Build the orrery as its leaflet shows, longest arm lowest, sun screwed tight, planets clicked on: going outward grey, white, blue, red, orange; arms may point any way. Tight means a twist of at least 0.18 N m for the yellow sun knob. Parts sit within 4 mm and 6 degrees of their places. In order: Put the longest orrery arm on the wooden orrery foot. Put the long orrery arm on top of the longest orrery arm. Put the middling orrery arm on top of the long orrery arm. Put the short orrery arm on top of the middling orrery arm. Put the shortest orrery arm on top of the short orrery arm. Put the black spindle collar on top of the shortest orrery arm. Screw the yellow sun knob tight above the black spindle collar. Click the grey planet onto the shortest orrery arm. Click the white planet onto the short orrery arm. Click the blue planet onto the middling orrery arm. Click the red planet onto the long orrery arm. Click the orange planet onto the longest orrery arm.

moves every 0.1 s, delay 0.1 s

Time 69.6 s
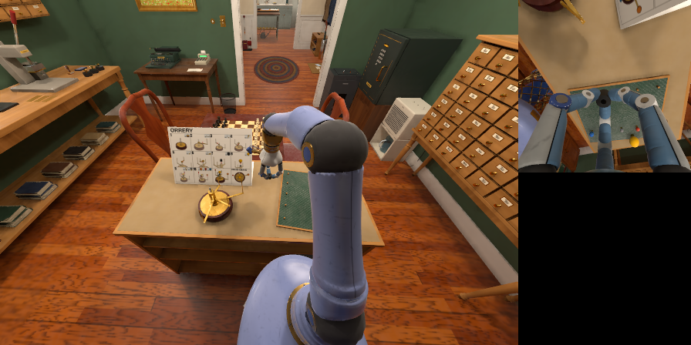C547 R508641378500600500576500565014t500484646i512507645m487508645e530547305

R438487487
R439487487
R439487487
R438487487i479485485m521483484
R438487487
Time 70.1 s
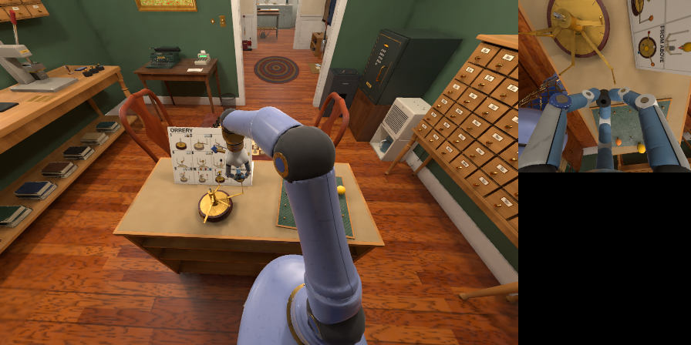C547 R476635371500600500575500566014t500484646i512507645m487508645e518548303

R440488488
R449492489
R459498491
R474508494
R487514497
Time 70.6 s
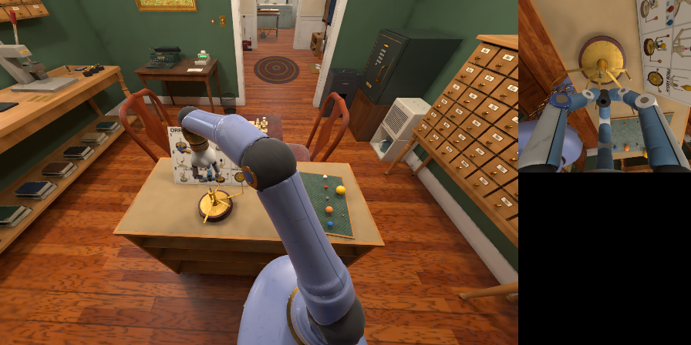C547 R449631365500600500575500566014t500484646i512507645m487508645e504555305

R496511499
hold
hold
hold
hold
hold
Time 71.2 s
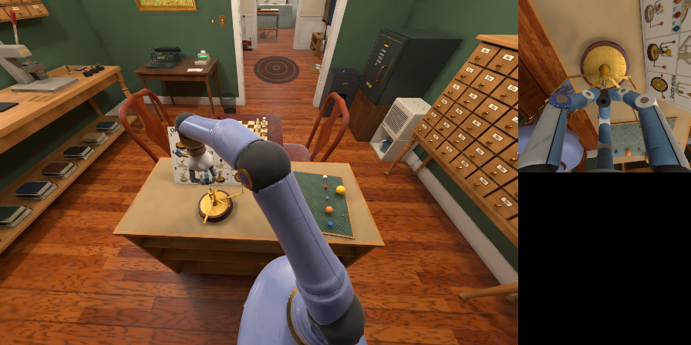C547 R447635364500600500575500566014t500484646i512507645m487508645e502557306

hold
R502508500499500501500
R502516500498500502500
R502520501498500502500
R502518501499500502500m520483485
R501514500
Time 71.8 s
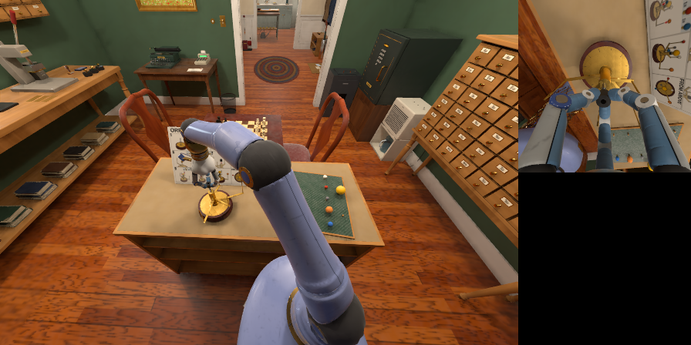C547 R447640365498600498575503566014t500484646i512507645m487508645e502558307

R500511500
R500511500i480485486
R500511500
R501512500
R501512500
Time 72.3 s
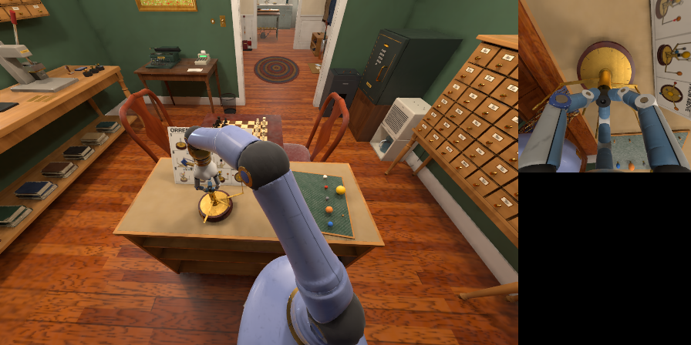C547 R447648365497600497575504566014t500484646i512507645m487507645e502559309

R501507500
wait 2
R500500500t500517491i485488490m516487489
R500499500t500506497i495496497m506495497
Rt500499500i501500500m499500500
R501497500t500499500i501501500m499501500
R501489500t500499500i501501500m498501500
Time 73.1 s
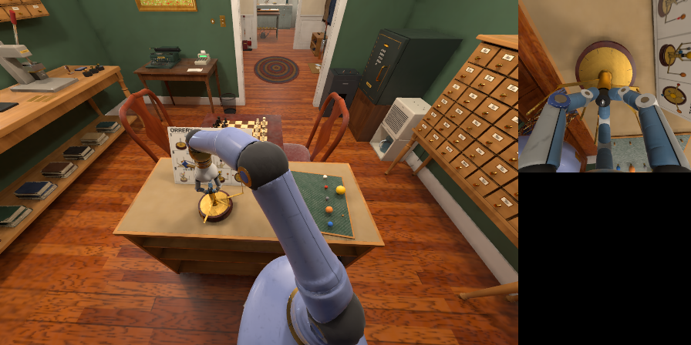C547 R448650365497600497575504566018t500482646i514507646m486508646e502560309

R502479500t500499500i501501500
R508469501501497501500t500495499i506503500m495503500
R517466502502494502500t500488499i511507500m490506500
R531476503504490503500t500485500i515509501m486508501
R542490503506486504500m488507501
